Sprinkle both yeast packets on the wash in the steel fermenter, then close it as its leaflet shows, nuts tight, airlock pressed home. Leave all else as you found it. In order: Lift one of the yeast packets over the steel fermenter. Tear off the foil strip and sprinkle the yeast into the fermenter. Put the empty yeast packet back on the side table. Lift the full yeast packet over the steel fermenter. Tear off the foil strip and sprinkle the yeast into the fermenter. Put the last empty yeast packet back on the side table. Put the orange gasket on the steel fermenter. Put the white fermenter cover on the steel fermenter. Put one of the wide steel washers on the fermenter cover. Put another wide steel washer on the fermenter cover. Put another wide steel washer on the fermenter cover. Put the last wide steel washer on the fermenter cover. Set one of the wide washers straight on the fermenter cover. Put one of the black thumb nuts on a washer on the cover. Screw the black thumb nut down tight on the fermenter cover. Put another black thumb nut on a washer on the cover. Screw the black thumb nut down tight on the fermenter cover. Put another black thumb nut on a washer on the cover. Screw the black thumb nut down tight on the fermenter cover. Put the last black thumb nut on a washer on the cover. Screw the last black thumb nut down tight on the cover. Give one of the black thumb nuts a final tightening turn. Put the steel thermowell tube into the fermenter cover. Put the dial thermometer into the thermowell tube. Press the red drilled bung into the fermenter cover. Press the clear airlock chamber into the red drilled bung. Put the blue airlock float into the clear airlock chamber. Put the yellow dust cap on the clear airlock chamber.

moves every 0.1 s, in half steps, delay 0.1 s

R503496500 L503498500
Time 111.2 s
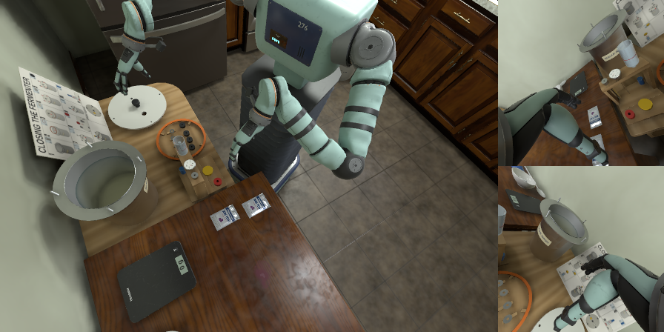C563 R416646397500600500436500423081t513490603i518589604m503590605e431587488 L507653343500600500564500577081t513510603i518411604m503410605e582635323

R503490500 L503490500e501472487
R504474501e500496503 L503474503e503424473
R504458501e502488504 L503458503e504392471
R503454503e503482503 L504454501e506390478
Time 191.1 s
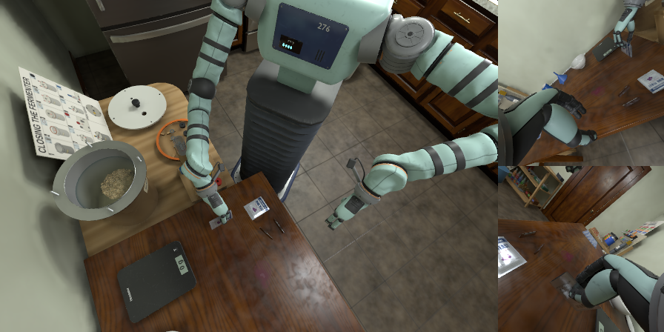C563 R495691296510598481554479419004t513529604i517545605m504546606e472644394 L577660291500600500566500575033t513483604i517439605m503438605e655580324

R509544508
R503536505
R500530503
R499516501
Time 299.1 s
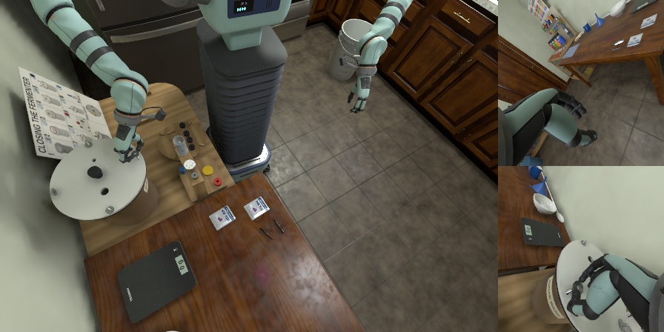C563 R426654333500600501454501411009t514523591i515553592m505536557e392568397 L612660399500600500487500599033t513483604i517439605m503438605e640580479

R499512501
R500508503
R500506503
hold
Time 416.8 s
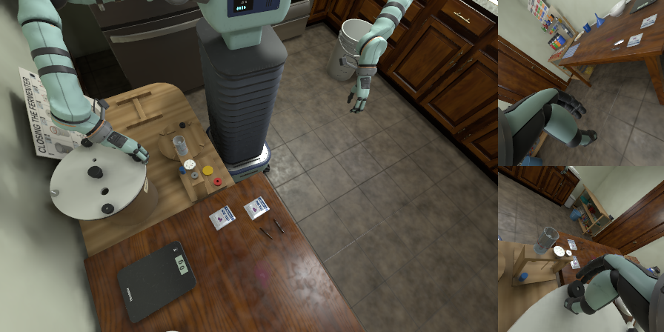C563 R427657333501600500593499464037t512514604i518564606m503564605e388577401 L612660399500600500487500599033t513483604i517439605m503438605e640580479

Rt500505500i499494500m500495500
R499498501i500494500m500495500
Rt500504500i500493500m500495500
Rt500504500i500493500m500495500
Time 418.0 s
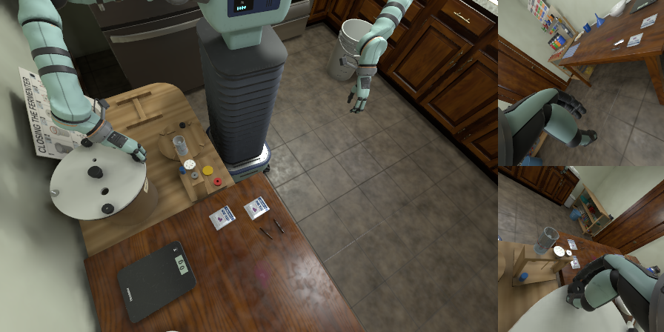C563 R427657334501600500593500463018t513522604i519552606m503553605e388577401 L612660399500600500487500599033t513483604i517439605m503438605e640580479

Rt505541477i498470484m502486493
Rt505542476i498469483
R499496501500508500500t506544473i498468481m501484492
R499496501501538501500
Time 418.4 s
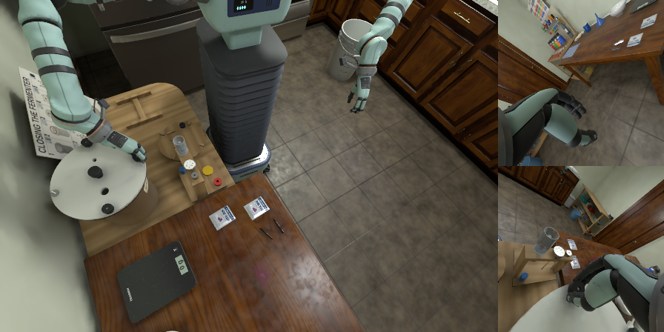C563 R427657334501600500593499462017t514522604i518552606m505553605e388577401 L612660399500600500487500599033t513483604i517439605m503438605e640580479

R499496501500564503500
R499498501499566501500
R496498499500556500500
R494496497500550500500t514543473i497471483m499481490
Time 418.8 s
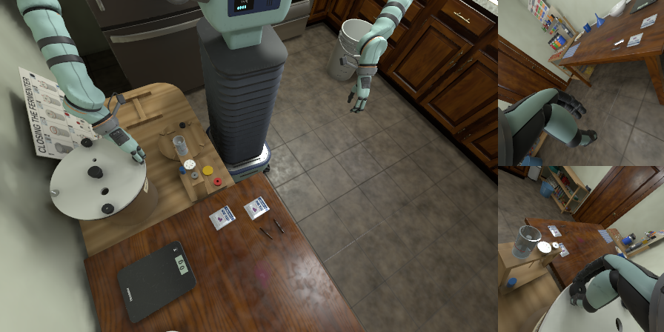C563 R428657334500600501566501425016t504524603i519549605m505556605e388570403 L613660399500600500487500599033t513483604i517439605m503438605e640580479

R493496496497536500500
R493496496t519543473i497473484m499479490
R490496496500504500500t521544472i497475485
hold
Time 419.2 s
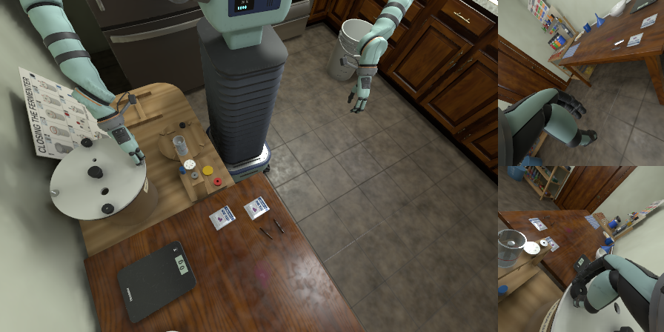C563 R428657334501600500554500416015t501524603i519546604m503556605e388568404 L613660399500600500487500599033t513483604i517439605m503438605e640580479

Rt522544472
R491496498
R491496498500514503500t523544471i497474484
R493496499501532501500
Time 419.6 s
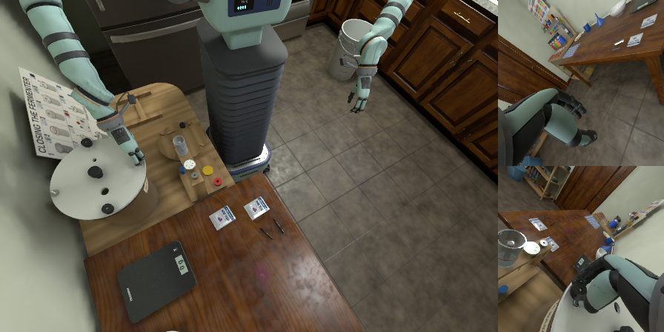C563 R428657334501600501553500415015t502524603i519547605m502555605e388568404 L612660399500600500487500599033t513483604i517439605m503438605e640580479

R493496499500542500500
R493496499499546501500t524544470
R491494498499544501500
R490494499499528501500
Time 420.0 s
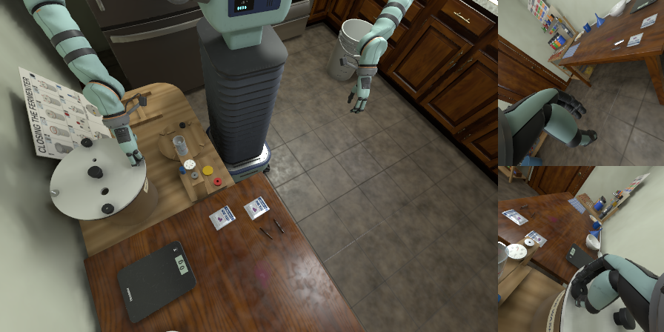C563 R428657334501600501527500404012t498526601i519544604m503556605e388568404 L612660399500600500487500599033t513483604i517439605m503438605e640580479

R490494499499512501500m502479489
hold
hold
Rt523535482i497482489m505485493
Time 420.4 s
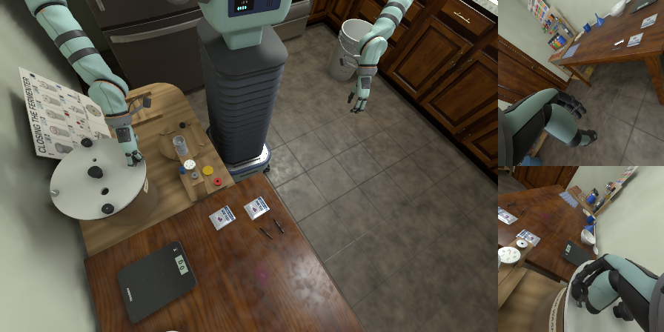C563 R429657334502600500520500402010t496526601i519543604m498555605e388568404 L612660399500600500487500599033t513483604i517439605m503438605e640580479

Rt510513498i499494497m502495498
Rt500499500i500501500m499500500
R489494501t501498500i500502500m499501500
Rt501498500i500502500m499501500
Rt501498500i500502500m499501500
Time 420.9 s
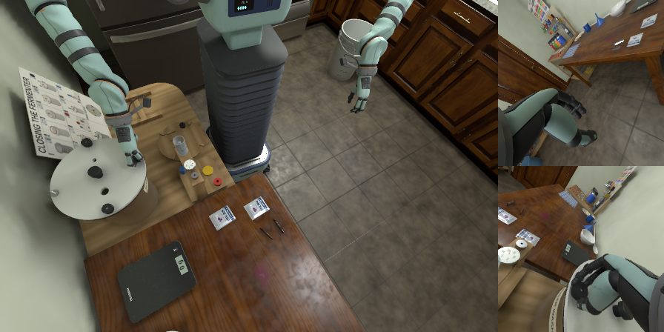C563 R428657334501600500519500402015t495524601i520545604m498558605e388568404 L612660399500600500487500599033t513483604i517439605m503438605e640580479

Rt504494501i500507500m500504499
Rt510490502i498517500m502510499
Rt512491503i498521500m503512499
Rt511495502i497522500m504506500
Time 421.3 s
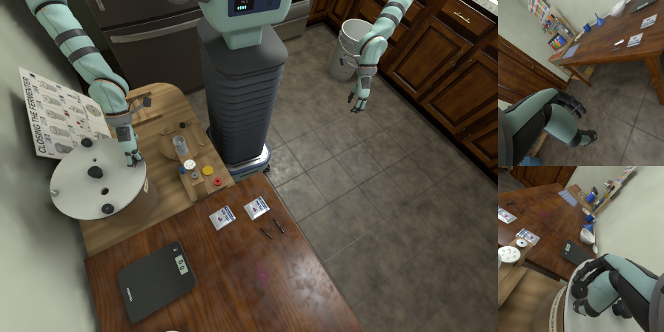C563 R428657334501600500519500402030t502517602i520555604m499564605e388568404 L612660399500600500487500599033t513483604i517439605m503438605e640580479

Rt508499502i498508501m504499501
Ri499499501m503495501
R500496503500498500500i500495501
R502496504500482500500
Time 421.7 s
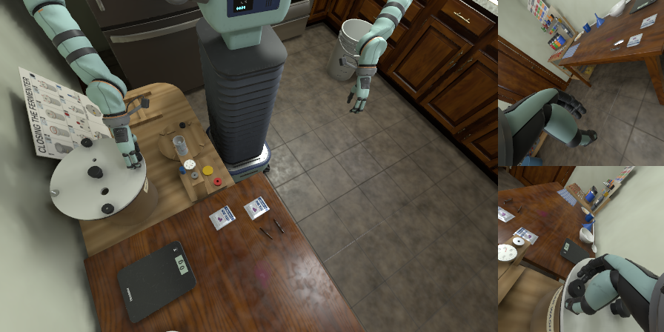C563 R427657333501600500519500402039t511514605i517567605m503566606e388568404 L612660399500600500487500599033t513483604i517439605m503438605e640580479

R499496504500466500500t501500500
R497496503500458500500
R497498500500456500500
R499498501500456500500
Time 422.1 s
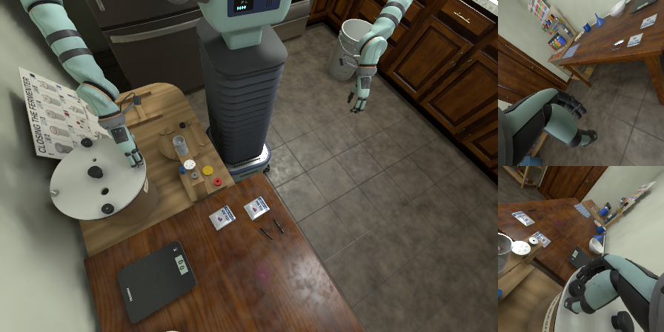C563 R427657334500600501542501409037t512515605i518564605m503564606e388567404 L612660399500600500487500599033t513483604i517439605m503438605e640580479

R501496501500456500500
R501496501500456500500
R500496503499456499500
R502496504499442499500
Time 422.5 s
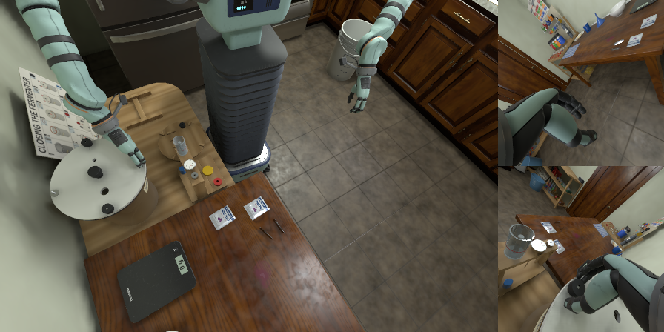C563 R427657333500600501569501428037t512515605i518564605m503564606e388569403 L612660399500600500487500599033t513483604i517439605m503438605e640580479

R503496503500424500500
R501496501500442500500
hold
R499498504500496500500
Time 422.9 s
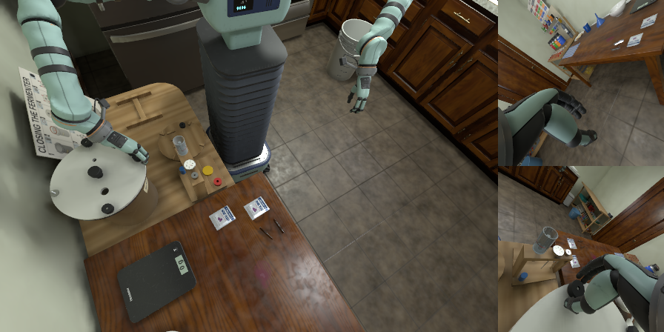C563 R427657333500600501593500463037t512514605i518564605m503564606e388577400 L612660399500600500487500599033t513483604i517439605m503438605e640580479

hold
hold
Rt500502500i500499500m500498500
Rt500505500i500496500m500494500
